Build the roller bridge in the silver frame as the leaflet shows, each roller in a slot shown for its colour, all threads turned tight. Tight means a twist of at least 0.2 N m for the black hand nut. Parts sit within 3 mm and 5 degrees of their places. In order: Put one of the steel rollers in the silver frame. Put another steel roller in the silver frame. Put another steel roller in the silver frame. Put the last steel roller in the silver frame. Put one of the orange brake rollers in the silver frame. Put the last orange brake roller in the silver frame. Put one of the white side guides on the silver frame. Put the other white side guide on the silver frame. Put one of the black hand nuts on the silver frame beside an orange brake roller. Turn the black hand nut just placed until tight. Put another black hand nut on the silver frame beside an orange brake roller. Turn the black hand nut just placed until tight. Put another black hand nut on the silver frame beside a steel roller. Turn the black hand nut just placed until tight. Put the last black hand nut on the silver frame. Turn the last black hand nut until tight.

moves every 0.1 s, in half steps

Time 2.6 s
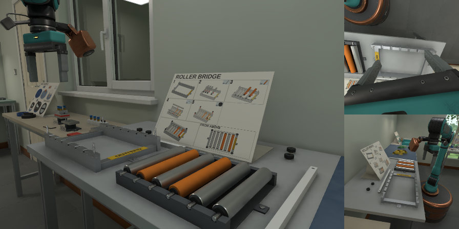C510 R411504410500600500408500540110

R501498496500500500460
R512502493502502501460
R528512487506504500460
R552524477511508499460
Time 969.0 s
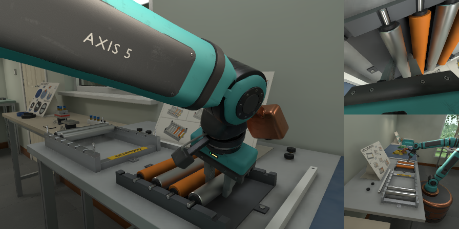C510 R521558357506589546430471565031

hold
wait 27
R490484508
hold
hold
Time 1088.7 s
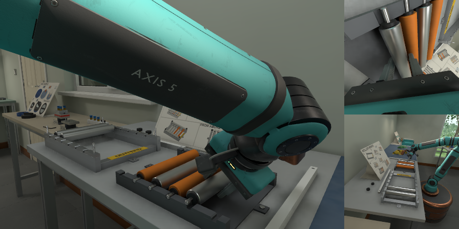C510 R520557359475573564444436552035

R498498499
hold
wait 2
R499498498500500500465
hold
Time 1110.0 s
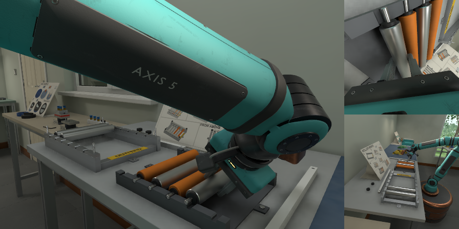C510 R520557358475573563444436552031

hold
hold
hold
hold
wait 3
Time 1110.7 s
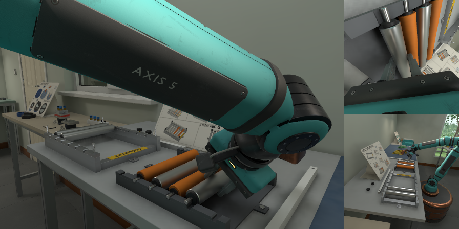C510 R520557358475573564444436552031

hold
hold
hold
hold
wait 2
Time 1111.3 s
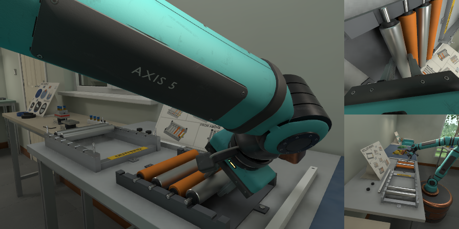C510 R520557358475573564444436552031

hold
hold
hold
hold
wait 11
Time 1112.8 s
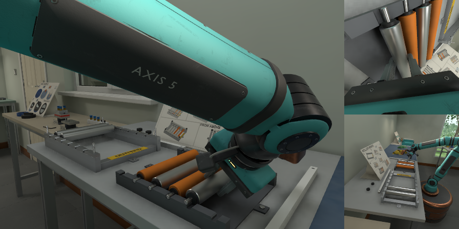C510 R520557358475573564444436552031

hold
hold
hold
hold
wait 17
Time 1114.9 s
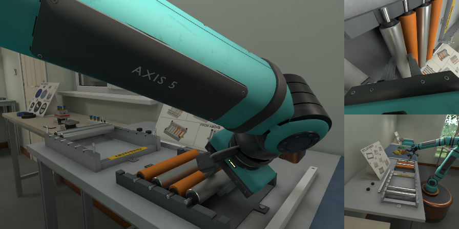C510 R520557358475573563444436552031

hold
hold
hold
hold
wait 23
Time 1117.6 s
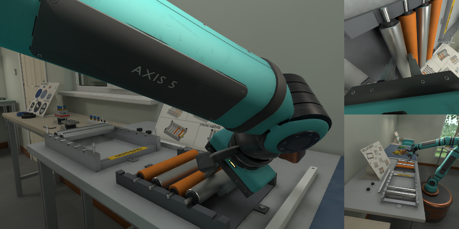C510 R520557358475573563443436552031

hold
hold
hold
hold
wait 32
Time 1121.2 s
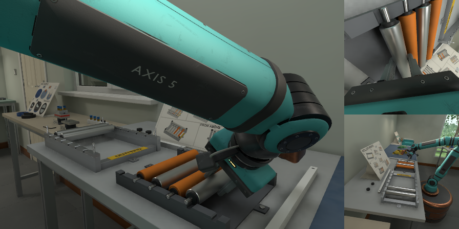C510 R520557358476573563443436552031

hold
hold
R499490498
hold
hold
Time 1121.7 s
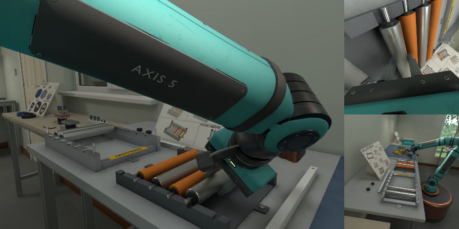C510 R520557358476573563443436552031

hold
hold
hold
hold
hold
hold
hold
hold
hold
hold
hold
hold
hold
hold
hold
hold
hold
hold
R499490496
hold
hold
hold
R499488496
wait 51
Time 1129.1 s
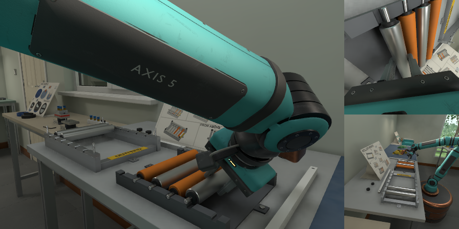C510 R520556358476573563444436552031

hold
hold
hold
hold
hold
hold
hold
hold
hold
hold
hold
hold
hold
hold
hold
hold
hold
hold
hold
hold
hold
hold
hold
hold
hold
hold
hold
hold
hold
hold
R499488496
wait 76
R499488496
hold
hold
hold
hold
hold
hold
hold
hold
hold
hold
hold
hold
hold
hold
hold
hold
hold
hold
hold
hold
hold
hold
hold
hold
hold
hold
hold
hold
hold
hold
hold
hold
hold
hold
hold
hold
hold
hold
hold
hold
hold
hold
hold
hold
hold
R499488498
hold
hold
hold
hold
hold
hold
hold
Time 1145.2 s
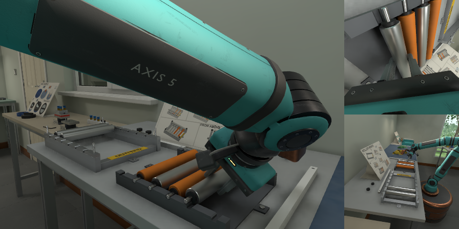C510 R520556358476574563443436552031

hold
hold
hold
hold
hold
hold
hold
hold
hold
hold
hold
hold
hold
hold
hold
hold
hold
hold
hold
hold
hold
hold
hold
hold
hold
hold
hold
hold
R499488496
hold
hold
hold
hold
hold
hold
hold
hold
hold
hold
hold
hold
hold
hold
hold
hold
hold
hold
hold
hold
hold
hold
hold
hold
hold
hold
hold
hold
hold
hold
hold
hold
hold
hold
hold
hold
hold
hold
hold
hold
hold
hold
hold
hold
hold
hold
R501488496
hold
hold
hold
hold
hold
hold
hold
hold
hold
hold
hold
hold
hold
hold
hold
hold
hold
hold
hold
hold
hold
hold
hold
hold
hold
hold
hold
hold
hold
hold
hold
hold
hold
hold
hold
R499488496
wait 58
R499488496
hold
hold
hold
hold
hold
hold
hold
hold
hold
hold
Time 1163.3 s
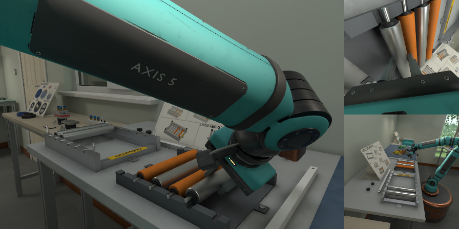C510 R520556358476574563443436552031

hold
hold
hold
hold
hold
hold
hold
hold
hold
hold
hold
hold
hold
hold
hold
hold
hold
hold
hold
hold
hold
hold
hold
hold
hold
hold
hold
hold
hold
R499488498
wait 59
R499488496
hold
hold
hold
hold
hold
hold
hold
hold
hold
hold
hold
hold
hold
hold
hold
hold
hold
hold
hold
hold
hold
hold
hold
hold
hold
hold
hold
hold
hold
hold
hold
hold
hold
hold
R501486496
hold
hold
hold
hold
hold
hold
hold
hold
hold
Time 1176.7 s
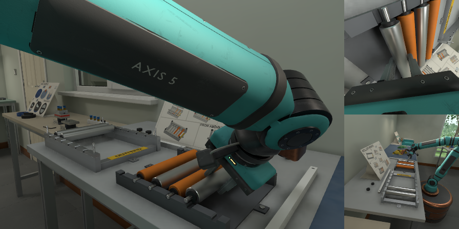C510 R520556358475574563444436552031

hold
hold
hold
hold
hold
hold
hold
hold
hold
hold
hold
hold
hold
hold
hold
hold
hold
hold
hold
hold
hold
hold
hold
hold
hold
hold
hold
hold
hold
hold
hold
hold
hold
hold
hold
hold
R499488498
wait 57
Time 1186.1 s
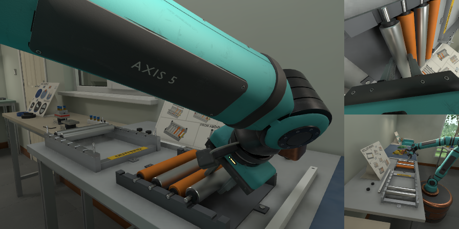C510 R520556358476574563443436552031

hold
hold
hold
hold
hold
hold
hold
hold
hold
hold
hold
hold
hold
hold
hold
hold
hold
hold
hold
hold
hold
hold
hold
R499488496
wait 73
R499488496
hold
hold
hold
hold
hold
hold
hold
hold
hold
hold
hold
hold
hold
hold
hold
hold
hold
hold
hold
hold
hold
hold
hold
hold
hold
hold
hold
hold
hold
hold
hold
hold
hold
hold
hold
hold
hold
hold
hold
hold
hold
hold
hold
hold
hold
hold
hold
hold
hold
hold
hold
hold
hold
hold
hold
hold
hold
hold
hold
hold
hold
hold
hold
hold
hold
R499488498
hold
hold
hold
hold
hold
hold
hold
hold
hold
hold
hold
hold
hold
hold
hold
hold
hold
hold
hold
hold
hold
hold
R499488496
hold
hold
hold
hold
hold
hold
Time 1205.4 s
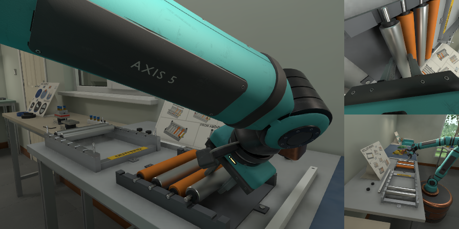C510 R520555358476573563443436552031

hold
hold
hold
hold
hold
hold
hold
hold
hold
hold
hold
hold
hold
hold
hold
hold
hold
hold
hold
hold
hold
hold
hold
hold
hold
hold
hold
hold
hold
hold
hold
hold
hold
hold
hold
hold
hold
hold
hold
hold
R499488496
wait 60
R499488496
hold
hold
hold
hold
hold
hold
hold
hold
hold
hold
hold
hold
hold
hold
hold
hold
hold
hold
hold
hold
hold
hold
hold
hold
hold
hold
hold
hold
hold
hold
hold
hold
hold
hold
hold
hold
hold
hold
hold
hold
hold
hold
hold
hold
hold
hold
hold
hold
hold
hold
hold
hold
hold
R499488498
hold
hold
hold
hold
hold
hold
hold
hold
hold
hold
hold
hold
hold
hold
hold
hold
hold
hold
hold
hold
hold
hold
hold
hold
hold
hold
hold
hold
hold
hold
hold
hold
hold
hold
hold
hold
hold
hold
hold
hold
hold
R501488496
hold
hold
hold
hold
hold
hold
hold
hold
hold
hold
hold
hold
hold
hold
hold
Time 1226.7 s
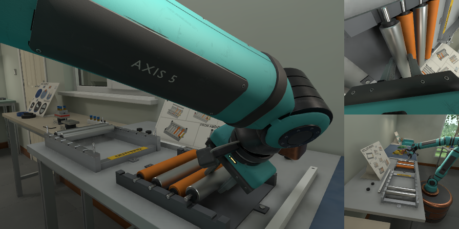C510 R520555358475574563443436552031

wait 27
R499486496
hold
hold
hold
hold
hold
hold
hold
hold
hold
hold
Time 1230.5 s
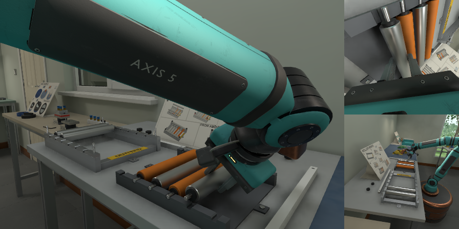C510 R520554358475573563444436552031

R501496498
hold
R498498499
R499496498
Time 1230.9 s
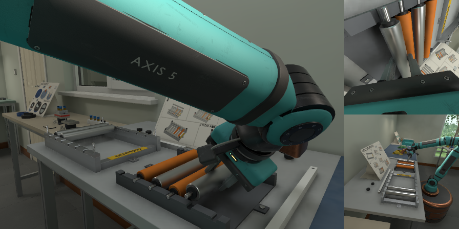C510 R520554358475573564444436552031

R499496498
hold
hold
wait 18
R498478499
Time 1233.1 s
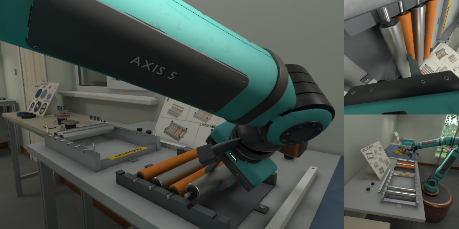C510 R520554358475573564444436552031

R496458501
R487440509501500498500
R473438522499500498500
R451448543497500495500
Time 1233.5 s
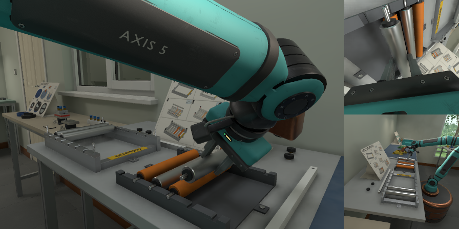C510 R517545360476574563443437553031

R432460560493500494500
R418470573494500492500
R410476579494498492500
R409478581494498492500
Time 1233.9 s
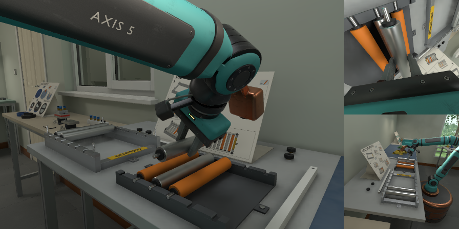C510 R503540373479578559440442555031

R407478580493500494500
R407476580491500494500
R407478580492500492500
R407480582492498492500
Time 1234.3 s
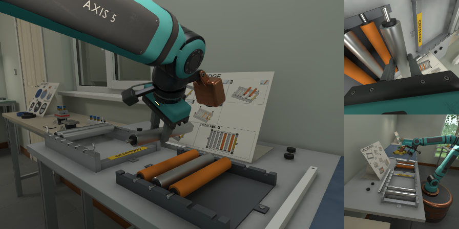C510 R488537387483582554437449559031

R407484582490498491500
R407488582488498491500
R406488584489500489500
R404492586487500486500
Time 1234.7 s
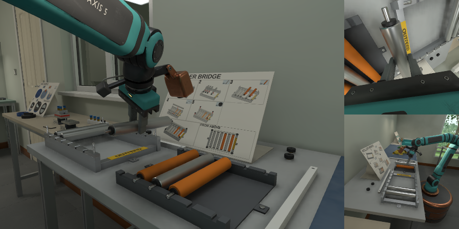C510 R472535402489587548434457562031

R402494585487500486500
R402496585485498486500
R405498584483498485500
R405500584482498483500
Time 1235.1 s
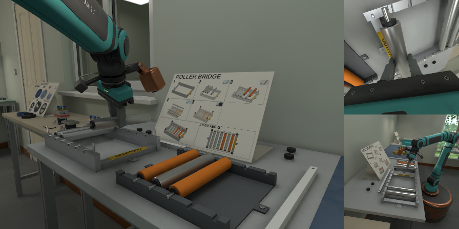C510 R456535416497592539430470565031

R405502584482498483500
R405504584482498483500
R405504584480498482500
R407506580480500482500
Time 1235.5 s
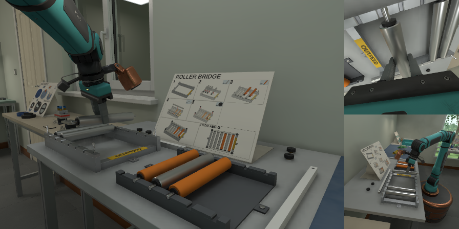C510 R439536431507596528427486567031

R412506578482500483500
R426516565485500486500
R443528549489498489500
R465536528
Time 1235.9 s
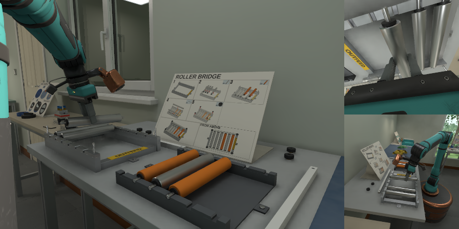C510 R427541442516597519427499568031

R484538512497500497500
R495528503
hold
hold
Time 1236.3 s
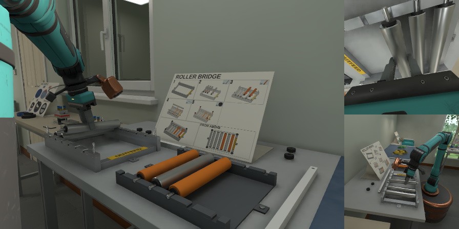C510 R425546444516597518427500568031

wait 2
R501496498
R501498498
R501508498
R502516499
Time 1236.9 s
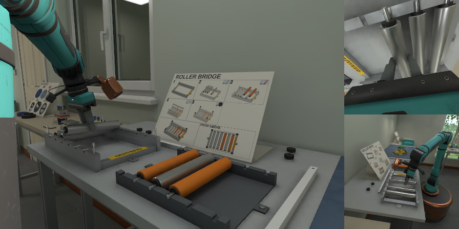C510 R425547443516597518427500568031

R504520499
R506516502
R505508504
R507504504
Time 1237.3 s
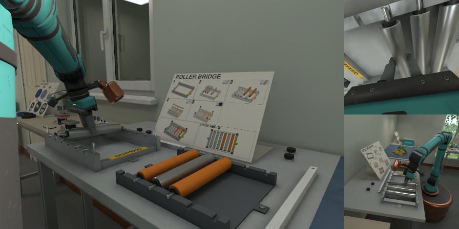C510 R426550444516597518427500568031

R505504504502498499500
R504508501503498497500
R502512499505500495500
R501514498505500495500
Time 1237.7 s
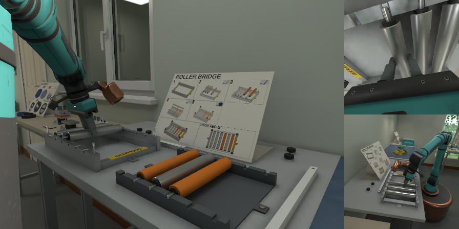C510 R426552445518596520426500568031

R501512496505500495500
R499510496505500495500
hold
hold
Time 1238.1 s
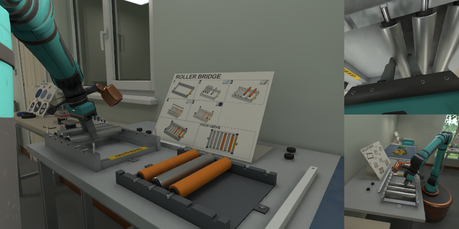C510 R426554444520595522426500568031

hold
hold
hold
R501500498500500500510
R501500498500500500507
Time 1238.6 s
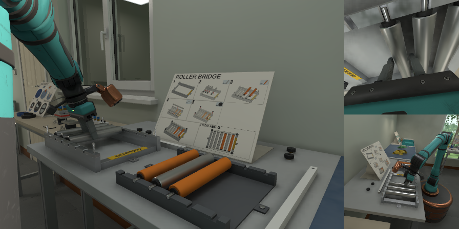C510 R426554444520595522426500568041

hold
hold
R501496496
hold
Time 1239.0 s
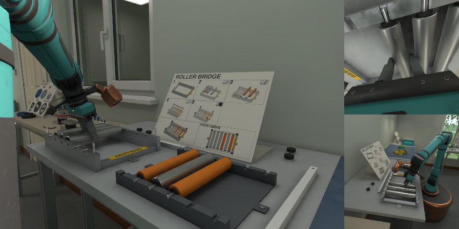C510 R426554444520595522426500568038

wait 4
R503496497
hold
hold
hold
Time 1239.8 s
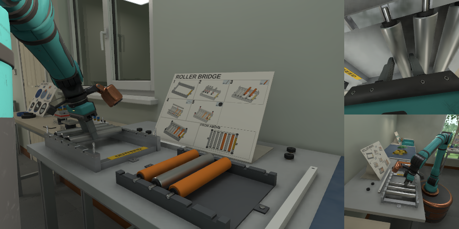C510 R426554444520595522426500568038

R501494498
R498478493
R495458486500500500497
R499442473502500501500
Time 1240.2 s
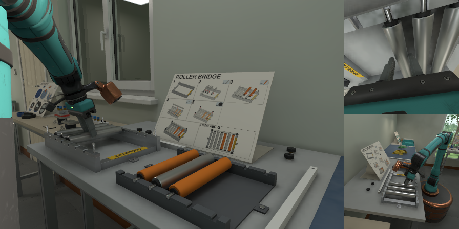C510 R426550443521595522426500568035

R511440459
R536454444504500501500
R559470427506500502500
R580484414507500504500
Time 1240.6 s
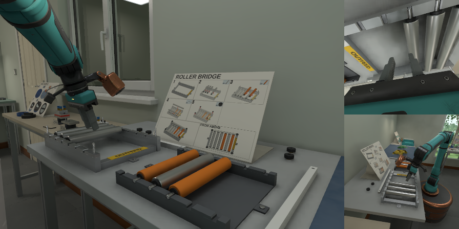C510 R432543434520595525426498568035

R588490406507500504500
R593492403508500502500
R595494404508500502500
R595492404508502502500
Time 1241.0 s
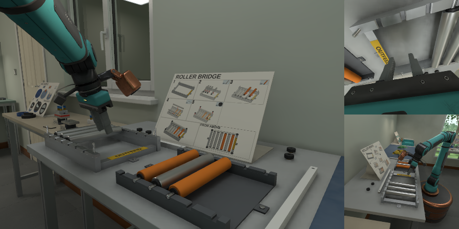C510 R448542417517594529426493567035

R595492402508502502500
R593492401508502502500
R593494401508500502500
R593494403508500502500
